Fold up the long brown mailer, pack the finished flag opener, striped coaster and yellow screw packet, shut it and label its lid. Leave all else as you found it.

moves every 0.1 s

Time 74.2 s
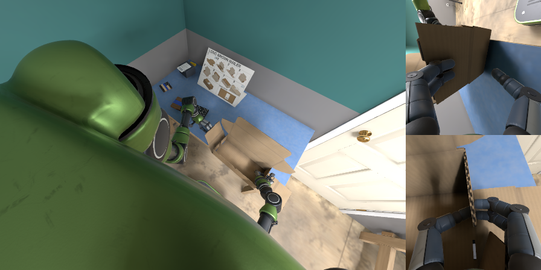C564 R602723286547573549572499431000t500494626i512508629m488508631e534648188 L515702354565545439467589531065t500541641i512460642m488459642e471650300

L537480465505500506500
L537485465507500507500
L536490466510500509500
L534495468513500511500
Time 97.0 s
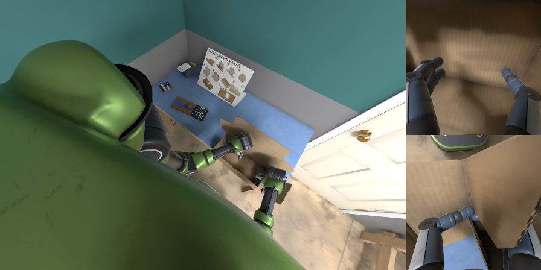C564 R593727280479594526429467563000t500493628i512510632m488503628e549652205 L555722326517598490428520566106t500563646i512439646m488440647e480651286

R496466503499500498500t500501499i500499498m500501500
R496452504t500500499i500500499m500502500
R497442503499500499500t500496499i500503499m500505500 Lt500507498
R501437500502499502500t500486501i500512499m500511501
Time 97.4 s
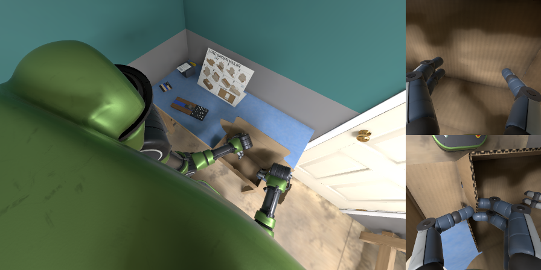C564 R593712281481595525429469563001t500491627i512512631m488507628e549652203 L555722326518598489428520566106t500562645i512439646m488440647e480651286

R507438493506499506500t500492502i500504499m500506502 Lt500507499
R521449475512501509500t500489502i500508500m500512502 Lt500507499
R535462456517504512500t500495501i500503500m500508501
R546479439519505512500t500488501i500511500m500514501
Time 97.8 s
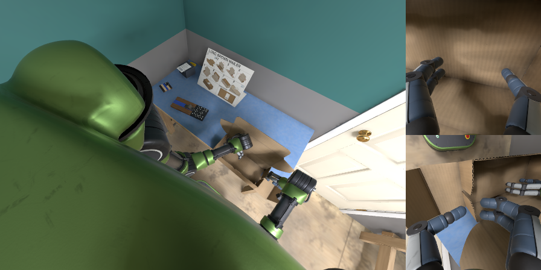C564 R600696272472588538434454559023t500479629i512520631m488519630e546652201 L555722326518598489428520566106t500562645i512439646m488440647e480651286

R550493432519506511500t500496501i500504500m500505501 Lt500507499
R550508429517506510500t500490500i500510500m500511500
R549521430516506510500t500496500i500504500m500504500
R543538434517506512500t500489506i500511506m500511506
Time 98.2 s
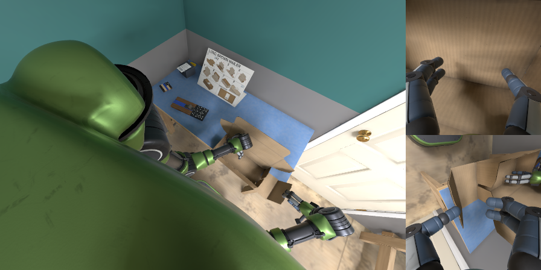C564 R615698251464575556444435551042t500470630i512529631m488528631e542652205 L555722326518598489428520567106t500562645i512439646m488440647e480651286

R534554442518507515500t500493506i500504502m500504502
R518570458520508518500t500490509i500510509m500510509
R503580475520509520500t500487511i500511511m500511511
R489579494520509520500
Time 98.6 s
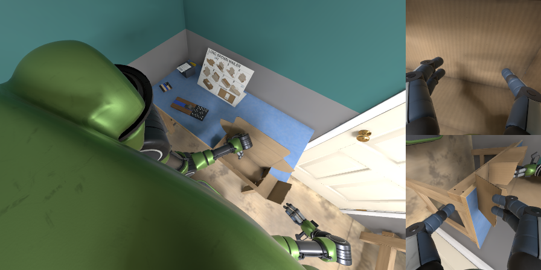C564 R621719238457551574464415537070t500455642i512542643m488542643e553652209 L555722326518598490428520566106t500562645i512439646m488440647e480651286

R480572508519510520500t500493505i500506505m500506505 Lt500506499
R478557516517509519500i500505503m500505503
R480540518514509518500i500503501
R485523515510507513500 Lt500506500
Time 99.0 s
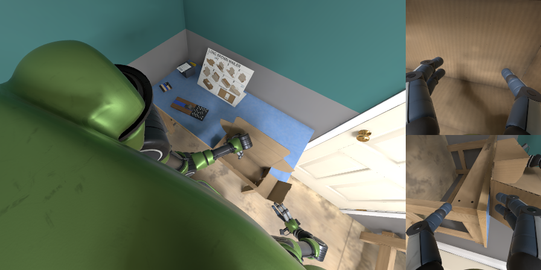C564 R615736242456525586486403521080t500451645i512548647m488548647e568651207 L555722326518598490428520566106t500562645i512439646m488440647e480651286

R491511509505504508500m500501500
hold
R498501502
Lt500506499
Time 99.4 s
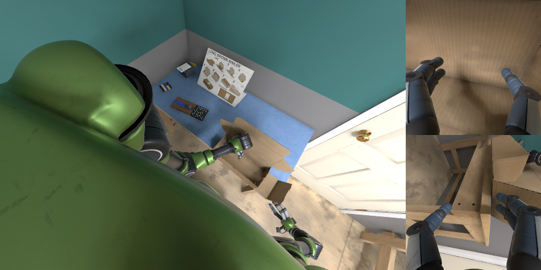C564 R614737243457521588491402519080t500451645i512548646m488548647e573650206 L555722326517598490428520566106t500562646i512439646m488440647e480651286

R498500502500500500500
hold
hold
R497497505
R494494510
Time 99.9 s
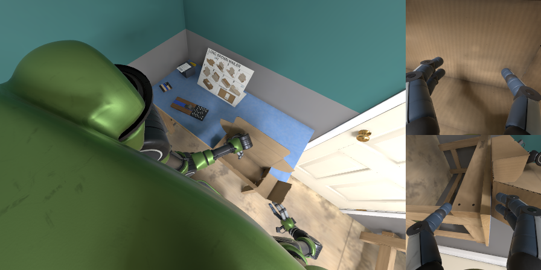C564 R613737244458520588491402518080t500451645i512548646m488548647e572650206 L555722326517598490428520566106t500562646i512439646m488440647e480651286

R491491515 Lt500506498
R491488517t500501500i500499500
R491478516497498499500t500505500i500497500m500497500
R492468514495496497500t500504500i500496500 Lt500505499
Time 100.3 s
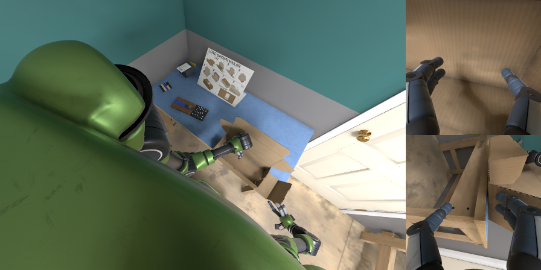C564 R611734248457521588491402519078t500452645i512546646m488548647e565651208 L555722326517598490428520566106t500562645i512439646m488440647e480651286

R491460515492494495500t500504500m500497500
R491458517490493494500t500509500i500493500m500492500
R490459520488493493500t500514499i500491499m500489499
R490461523487492492500t500510499i500494499m500491500 Lt500505500
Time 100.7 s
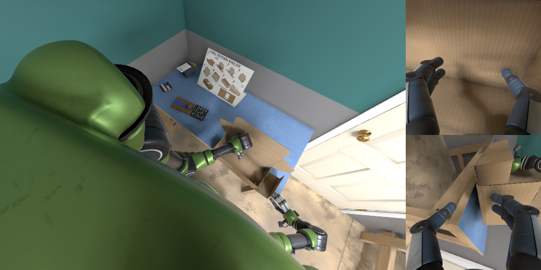C564 R609722253453533582483406529059t500462645i512537646m488540646e553652209 L555722326518598490428520566106t500562645i512439646m488440647e480651286

R490465527487490492500t500508498i500495499m500493500
R490468530489488492500t500501498i500500499m500498500
R489472533490487492500t500503498i500499499m500498499
R488475534490487492500i500500499m500498499 Lt500506500
